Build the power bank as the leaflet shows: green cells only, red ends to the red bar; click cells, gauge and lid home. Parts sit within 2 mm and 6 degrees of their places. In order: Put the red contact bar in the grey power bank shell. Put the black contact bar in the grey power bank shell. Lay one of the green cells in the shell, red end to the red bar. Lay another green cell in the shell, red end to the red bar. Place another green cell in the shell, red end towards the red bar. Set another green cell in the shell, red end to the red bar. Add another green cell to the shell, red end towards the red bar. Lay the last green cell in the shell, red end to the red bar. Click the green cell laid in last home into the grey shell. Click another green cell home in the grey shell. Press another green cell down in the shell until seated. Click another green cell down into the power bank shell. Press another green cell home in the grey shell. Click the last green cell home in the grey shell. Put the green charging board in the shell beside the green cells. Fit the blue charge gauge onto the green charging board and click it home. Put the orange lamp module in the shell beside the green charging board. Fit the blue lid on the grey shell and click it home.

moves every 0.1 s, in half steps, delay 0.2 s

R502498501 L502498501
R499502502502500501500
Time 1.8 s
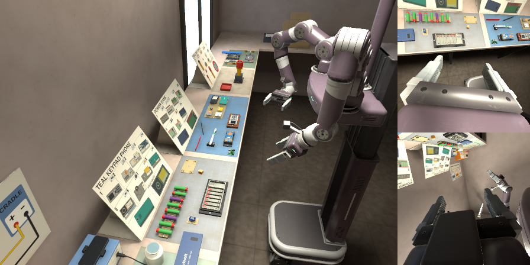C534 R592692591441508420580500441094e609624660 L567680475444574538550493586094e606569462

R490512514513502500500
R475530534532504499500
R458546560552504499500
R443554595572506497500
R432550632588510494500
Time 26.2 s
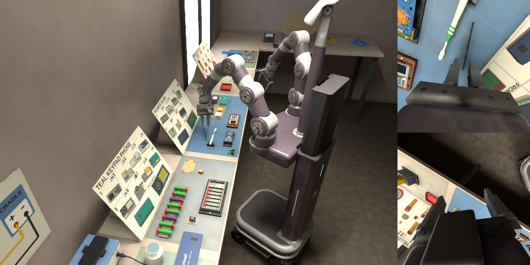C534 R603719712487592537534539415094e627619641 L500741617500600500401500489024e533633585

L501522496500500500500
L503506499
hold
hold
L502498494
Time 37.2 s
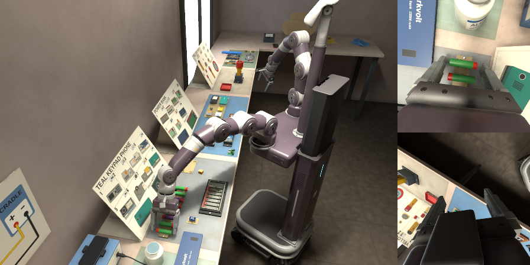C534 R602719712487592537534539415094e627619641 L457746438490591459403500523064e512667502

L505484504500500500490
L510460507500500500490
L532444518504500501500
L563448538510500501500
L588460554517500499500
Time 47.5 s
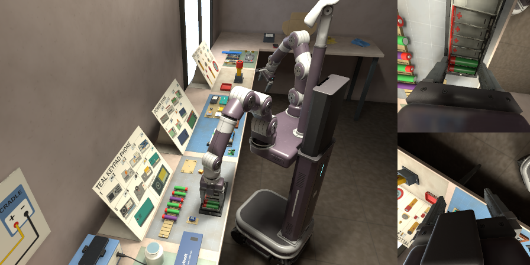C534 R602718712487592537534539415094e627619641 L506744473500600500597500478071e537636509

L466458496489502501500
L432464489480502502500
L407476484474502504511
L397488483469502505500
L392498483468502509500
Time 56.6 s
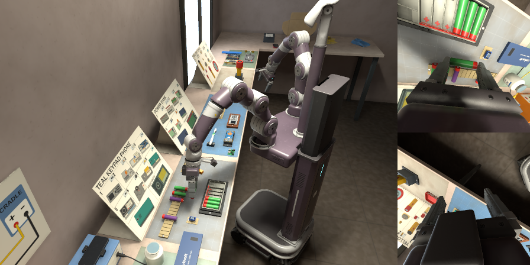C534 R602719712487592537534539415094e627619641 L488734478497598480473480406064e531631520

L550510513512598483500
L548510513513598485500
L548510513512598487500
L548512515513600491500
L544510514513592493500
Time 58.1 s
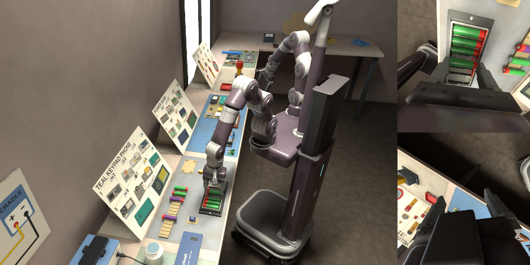C534 R602719712487592537534539415094e627619641 L509740484496600501403496523064e540628515

L504504499
L506502500
L504506501499500496500
L502508501498500493500
L500510500498500493500
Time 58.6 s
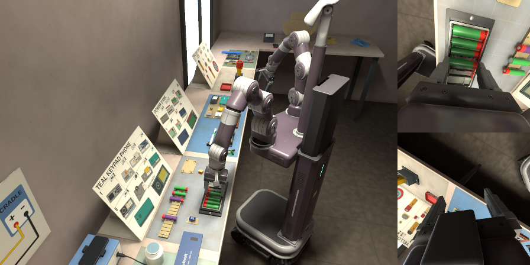C534 R603719712487592537534539415094e627619641 L509742484495600501403495523064e540629514

L500510500498500493500
L499506502
hold
hold
L502498501
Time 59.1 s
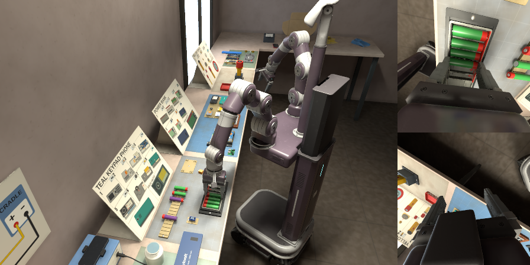C534 R602719712487592537534539415094e627619641 L509744484500600500403500523064e537631514

L502498501500500500510
L502498501500500500507
hold
hold
L497496501
L489476503496500499500
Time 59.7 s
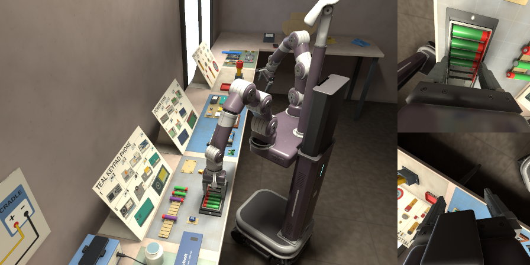C534 R602719712487592537534539415094e627619641 L509744484500600500403500523071e538631514

L471456506490500499511
L437456514479500500500
L404470520468500503500
L384488523462500507500
L382502522462500509500
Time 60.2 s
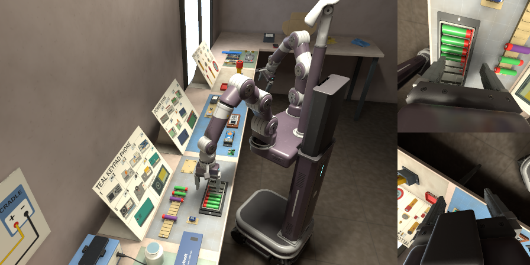C534 R603719712487592537534539415094e627619641 L496736487499599485403503522082e534628523

L388518518465500512500
L403534510471500514500
L439542496482500509500
L473544485
L495528488
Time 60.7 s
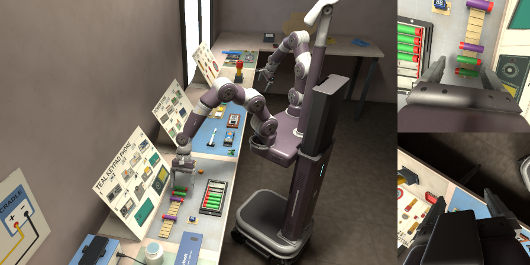C534 R602719712487592537534539415094e627619641 L470741491492591460402501522082e521636530

L502510494499502502500
hold
hold
L504498499500500500460
L504498499500500500460
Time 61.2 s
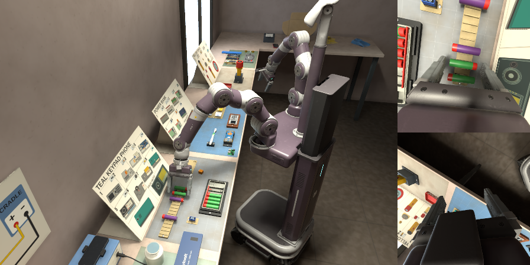C534 R602719712487592537534539415094e627619641 L468746489491590458403500522082e516642529

L502498501500500500460
L502498501500500500490
L502494501500500500490
L508474500502500501490
L521452500504500499500
L554444500514498494500
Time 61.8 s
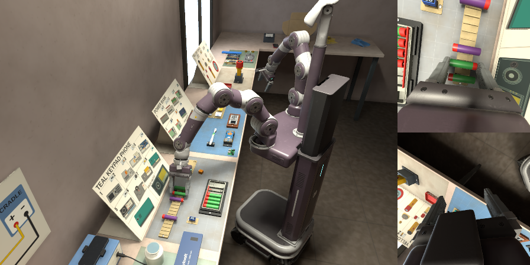C534 R602719712487592537534539415094e627619641 L469745489491590458403500522064e518640529

L588452500526498491500
L607470500532500491500
L615490500535500490500
L615506502536500490500
L606516503533500494500
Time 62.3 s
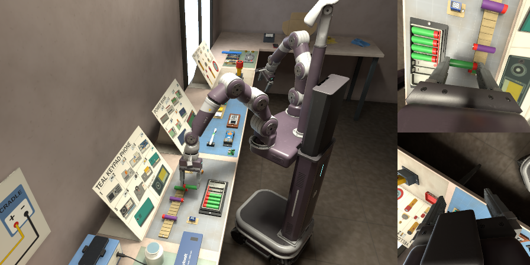C534 R602719712487592537534539415094e627619641 L485735489495596473402501522064e530629527

L585518501526500498500
L560516502519500500500
L531508501511500499500
hold
L502498501
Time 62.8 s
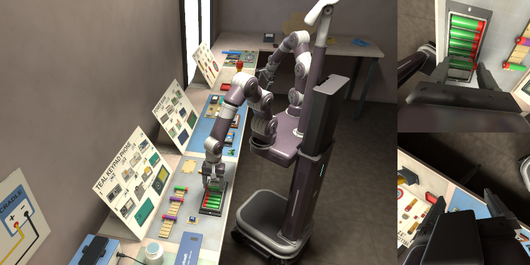C534 R603718712487592537534539415094e627619641 L510739489499600499403499523064e541626519

hold
hold
L497504501502500507500
L495510503503498511500
L497512501
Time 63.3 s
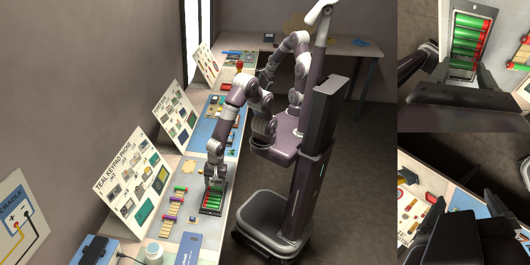C534 R602719712487592537534539415094e627619641 L510739489499600500403499523064e541627518

L502508501
L504504499499500502500
L506502500
L504504499499500497500
L502508501498500493500
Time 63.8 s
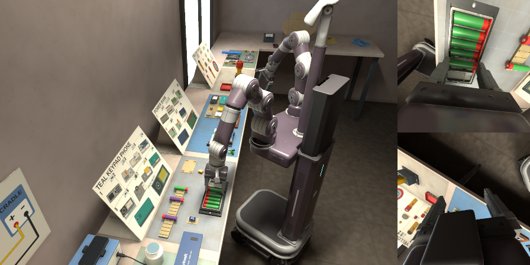C534 R602719712487592537534539415094e627619641 L510742489494600501403494522064e541627517

L500512500499500491500
L500510500498500493500
L500506500
hold
hold
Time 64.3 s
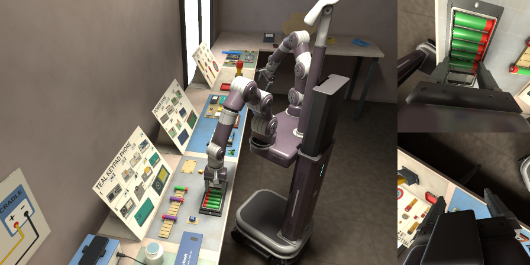C534 R602719712487592537534539415094e627619641 L510744489500600500402500522064e538629516

hold
L501498503501500498510
L501498503501500498507
L500498500
hold
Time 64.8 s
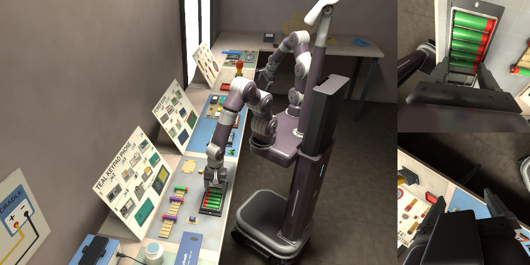C534 R602719712487592537534539415094e627619641 L510745489500600500402500522074e538629516

L497488501
L491468503496500501500
L470458510489500501500
L442464520479502500500
L418476527473500500511
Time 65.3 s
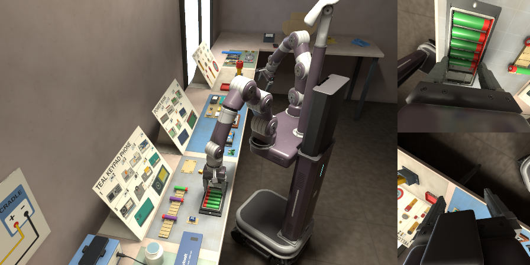C534 R602718712487592537534539415094e627619641 L508740489500600497402501522071e539627520

L405486529470500503500
L403496529469500507500
L403506529467502511500
L411518525471502512500
L424532514477500512500
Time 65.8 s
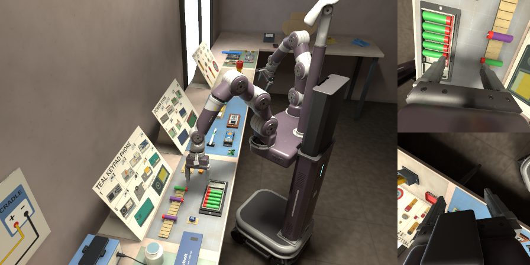C534 R602719712487592537534539415094e627619641 L485736496497596472402504522082e527630532

L448540499484500510500
L476540488
L496530486
L500514492
hold
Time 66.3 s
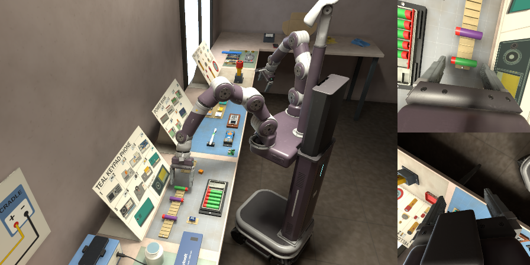C534 R602719712487592537534539415094e627619641 L471744498491590458402501522082e518638535

hold
L504498499
L504498499500500500460
L503498499500500500460
L502498501500500500460
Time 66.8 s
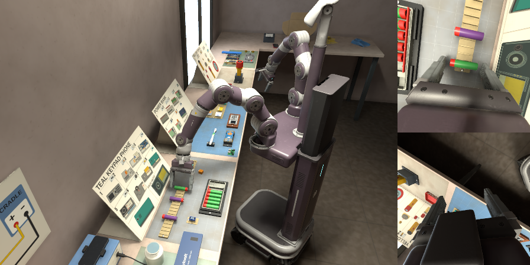C534 R602719712487592537534539415094e627619641 L470746497490590458403500522082e517640534

L502498501500500500490
L502484501500500500490
L502460501500500500490
L503438509502494507500
L509422526504482516500
L516428551510462530500
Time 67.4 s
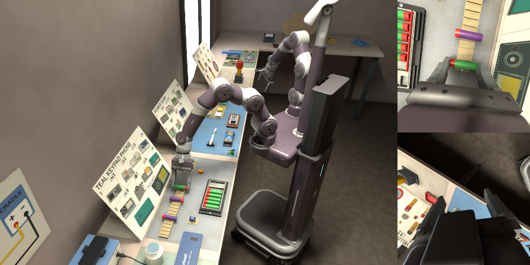C534 R602719712487592537534539415094e627619641 L470741498490590458402499522064e521635535

L522446578517442547500
L523468595525430554500
L518478604534426552500
L511486606540424546500e544484534
L502494607546422541500e528488530
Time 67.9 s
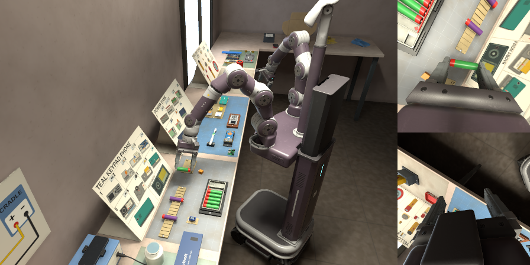C534 R603719712487592537534539415094e627619641 L475727516475590463410464475064e538624545

L499500611551420537500
L503502612554422529500
L512500617556420523500
L522500618557420518500
L533502615557424511500
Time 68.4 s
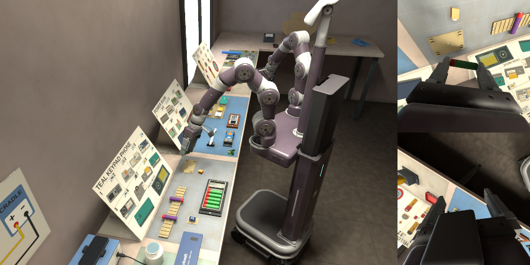C534 R602719712487592537534539415094e627619641 L476725545464591480467468411064e545623553

L542500615558424508500
Re500502500 L549498612558422501500e519484519
Re500504500 L559496608556422494500e516480517
L565496602554424487500
L567492594551426484500
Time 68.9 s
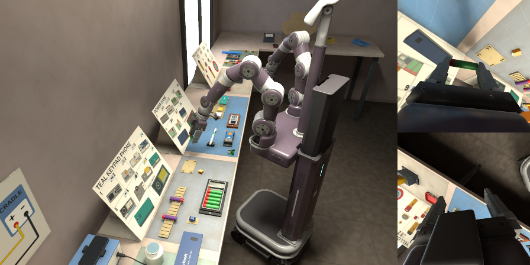C534 R603719712487592537534539415094e627619641 L484725572463593499531512406064e551622556

L561492580543436482500
L551494560533452483500
L532496537521470488500
L516498517
hold
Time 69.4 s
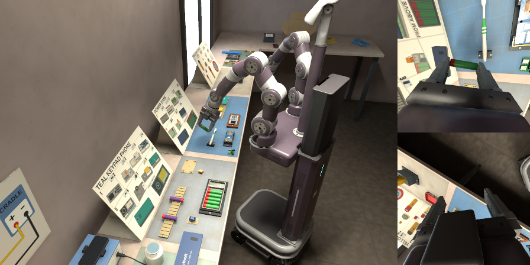C534 R603719712487592537534539415094e628619641 L500723594470594517580534450064e557619558

hold
L501498498
hold
hold
L499498497
hold
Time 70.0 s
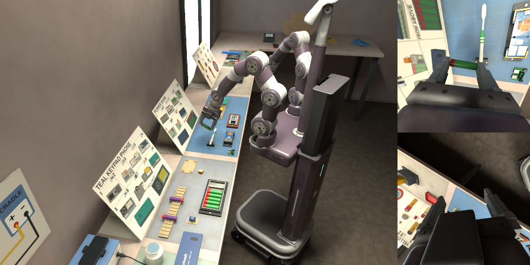C534 R603719712487592537534539415094e628619641 L502723596472594519583534456064e558619559

hold
hold
B498502501
B493508506
B485517512
B476526518
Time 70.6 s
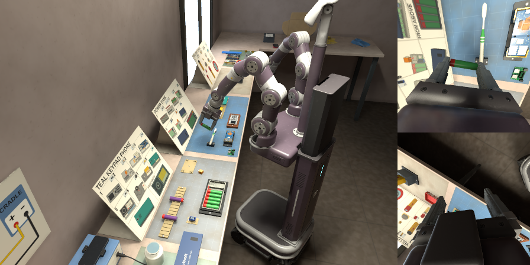C534 R602719711487592536535539415094e627619639 L501723594472594518584534457064e558619556

B469534523
B464540528
B459544531
B456547533
L503498499 B455548535
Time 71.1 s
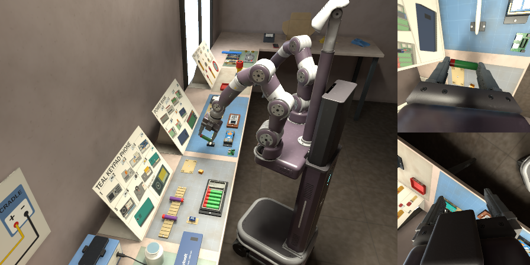C534 R590719683483592536542539418094e622619615 L501723558470594516587534465064e561619526

B456548534
B459544532
B463540528
B468535525
B475528519
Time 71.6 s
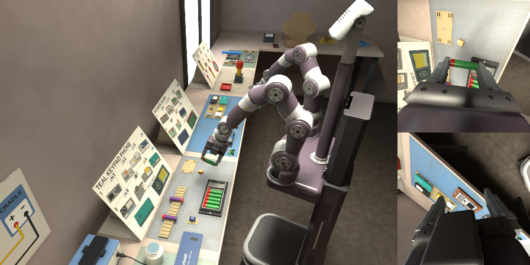C534 R579718646479592534552539424094e618619583 L505723511468594513591534475064e568619487

B483519513
B492509507
hold
hold
hold
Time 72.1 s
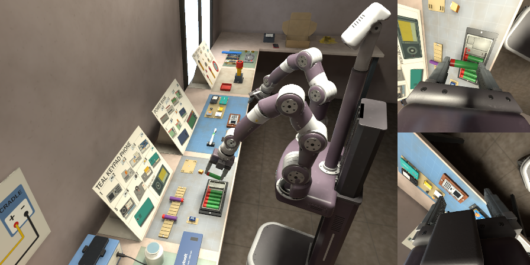C534 R576718633478592533555539426094e618619571 L508723494468594511592534479064e572619473

hold
hold
hold
hold
L502502501499500497500
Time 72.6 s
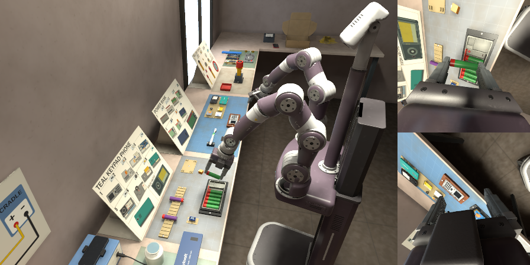C534 R576719633478592532555539426094e618619571 L508723495468594511592534479064e572619473

L504518501497500489500
Re500502500 L508536502494500479500e448508519
L511552504490500470500
L513560504488500463500
L511552504489500467500
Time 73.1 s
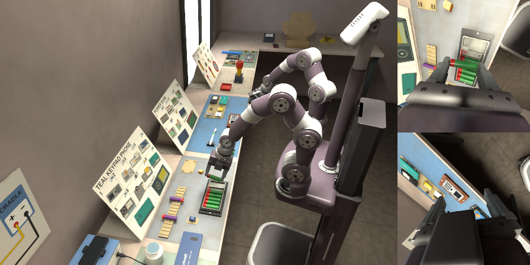C534 R576719633478592532555539426094e618620571 L509730496482598506596519478064e562621477

L510538503491500476500
L506518500
L505504497499500497500
hold
hold
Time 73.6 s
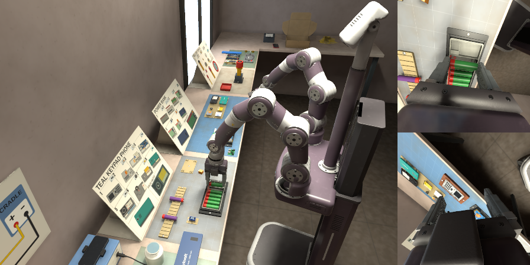C534 R575719633478592532555539426094e618620571 L511739496500600500597500477064e551627482

L496502499502500507500
L495508496505500512500
L499508497
L503506499
L504504499499500502500
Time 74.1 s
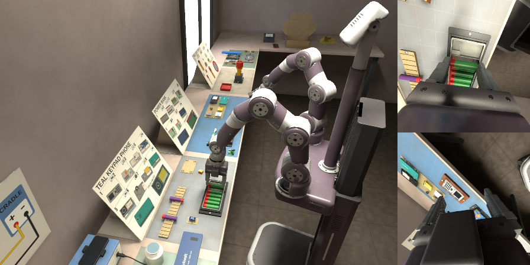C534 R576719633478592532555539426094e618620571 L510741496495600502597505477064e552627481

L507502498
L505504497499500497500
L503508499498500493500
L501512498499500491500
L498512499500500494500
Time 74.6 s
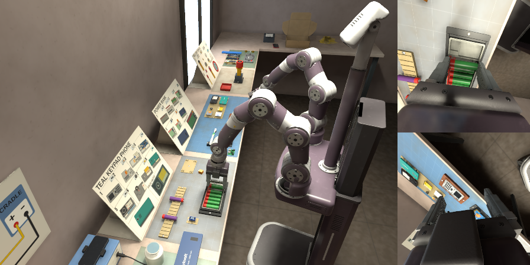C534 R576719633478592532555539426094e618620571 L511743496497600501597503478064e550628482

L500506500499500496500
hold
L503498499
hold
L501500498500500500510
L501498498500500500507
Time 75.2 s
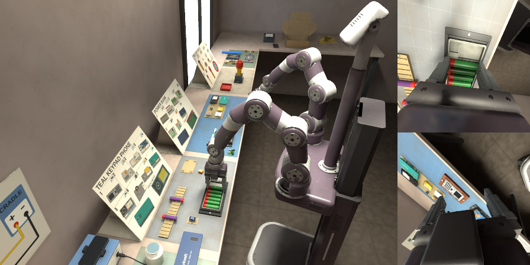C534 R576719633478592532555539426094e618620571 L511744496500600500597500477064e548630483

L503498499
hold
L503498499
L501490498
L499484496
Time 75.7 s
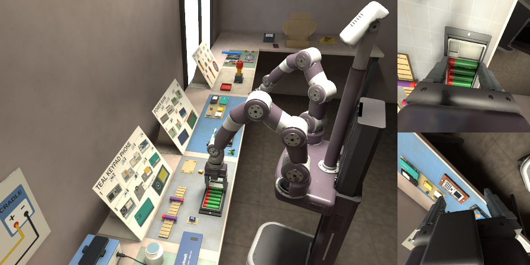C534 R576719633478592532555539426094e618620571 L511744496500600500597500477071e548630483

L499488496
L501496498500500500474
L500500500
L502506501
L503522499
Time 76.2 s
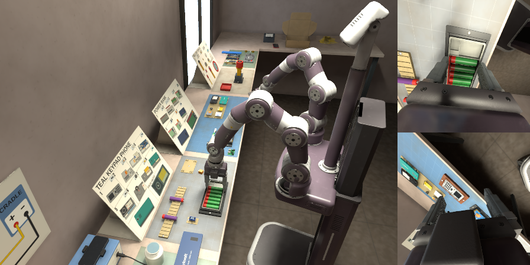C534 R576719633478592532555539426094e618620571 L511742495500600500597500477045e549629482

L503536499
L503530499
L503526499
L503506499
L502488494501500498500
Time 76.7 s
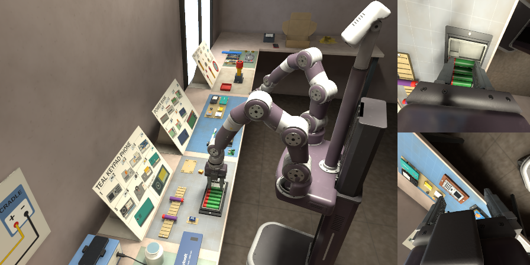C534 R576718633477592532555539426094e618619571 L511744496499600500597501477044e547630483

L496486478
L495494463
L497518470
L500536487
L501528498
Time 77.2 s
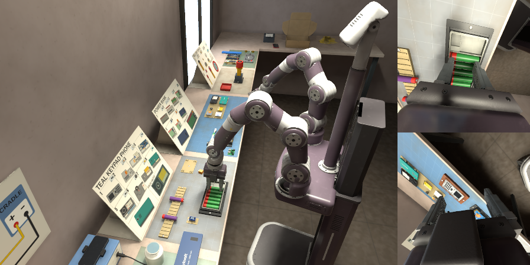C534 R576719633478592532555539426094e618620571 L510744491500600501597500477045e547630480

L501526498
L501506498
L500488494
L496486478
L495494463
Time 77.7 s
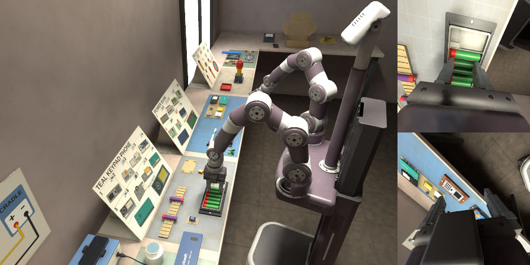C534 R576719633478592532555539426094e618620571 L510744490500600500597500477045e548629479

L497518470
L497534489
L501528498
L501526498
L501506498
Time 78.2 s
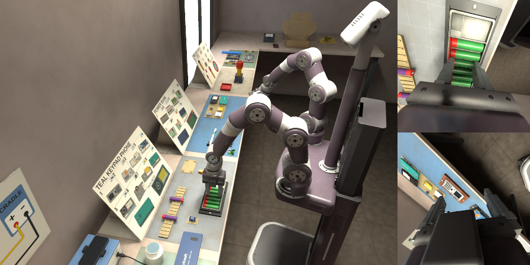C534 R576718633477592532555539426094e618619571 L508744485499600500597501477044e546630477

L499488496
L496486478
L495494463
L496518472
L497534489
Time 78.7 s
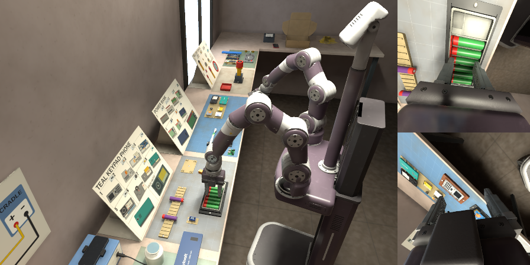C534 R575719633478592532555539426094e618620571 L508743482500600500597500477045e547629474

L501528498
L501526498
L501506498
L501486496
L496486478
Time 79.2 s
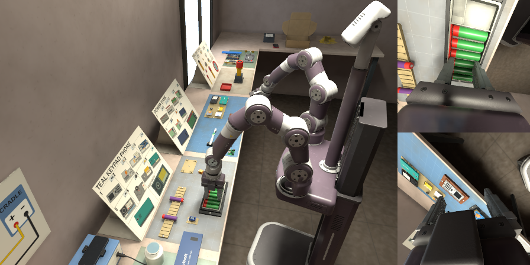C534 R576719633478592532555539426094e618620571 L507744480499600500597501477044e546630474

L495494463
L496518472
L499536489
L501528498
L501524498
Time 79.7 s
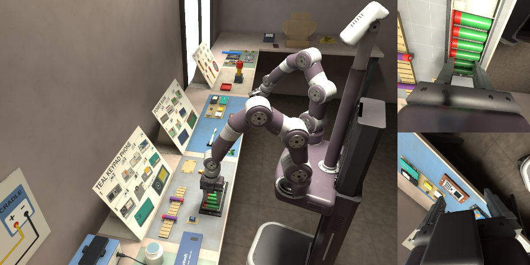C534 R576718633478592532555539426094e618619571 L506745474500600500597500477044e545630471

L501506498
L501486498
L501482498
hold
hold
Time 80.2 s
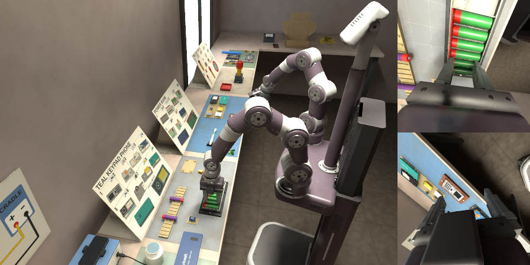C534 R576719633478592532555539426094e618620571 L506744474500600500597500477045e546629471

L502498501
hold
hold
L496500478
L493506462
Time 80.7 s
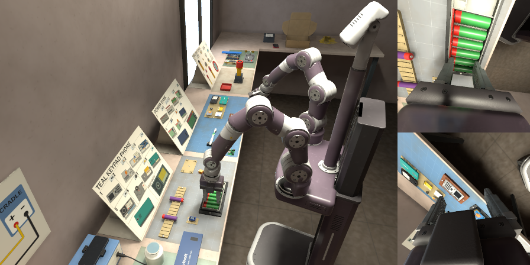C534 R576719633478592532555539426094e618620571 L506742474500600500597500477045e546629471

L494524471
L499536489
L503528497
L501524496
L503506499
